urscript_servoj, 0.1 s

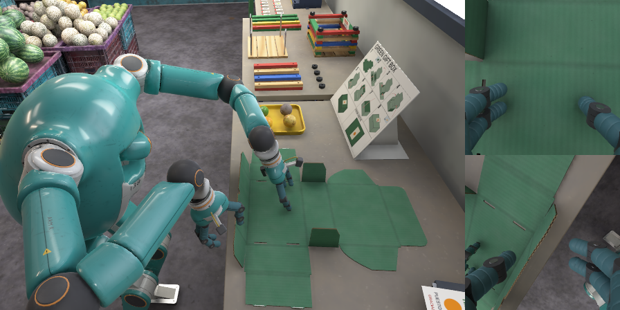R joints 85 83 -55 136 -100 73 41, 428 -178 114, 28 21 -94, -76 -54 -35, 59, tips 0 -38 145, 12 37 147, -12 37 146. L joints 92 37 -65 92 -126 88 -16, 584 51 22, 35 6 -93, 4 -100 -5, 80, tips 0 49 145, 12 -47 147, -12 -48 146. Torso joints 404. Base. Camera 535 -711 790, -12 77 -63, 99 12 -4
servoj([1.4815, 1.4405, -0.9564, 2.3794, -1.7427, 1.2784, 0.7182]) # right
rq_move(136) # right
set_thumb([0.000, -0.038, 0.145]) # right
set_index([0.012, 0.037, 0.147]) # right
set_middle([-0.012, 0.037, 0.146]) # right
servoj([1.6050, 0.6526, -1.1405, 1.6029, -2.1951, 1.5435, -0.2848]) # left
rq_move(94) # left
set_thumb([0.000, 0.049, 0.145]) # left
set_index([0.012, -0.047, 0.147]) # left
set_middle([-0.012, -0.048, 0.146]) # left
set_torso([0.404])
set_base([0.000, 0.000, 0.0000])

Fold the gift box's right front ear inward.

servoj([1.4820, 1.4402, -0.9563, 2.3752, -1.7413, 1.2787, 0.7153]) # right
rq_move(135) # right
set_thumb([0.000, -0.039, 0.145]) # right
set_index([0.012, 0.037, 0.146]) # right
set_middle([-0.012, 0.038, 0.146]) # right
servoj([1.5939, 0.6510, -1.1480, 1.5950, -2.1981, 1.5305, -0.2916]) # left
rq_move(100) # left
set_thumb([0.000, 0.048, 0.146]) # left
set_middle([-0.012, -0.043, 0.147]) # left
set_base([0.000, 0.000, -0.0002])
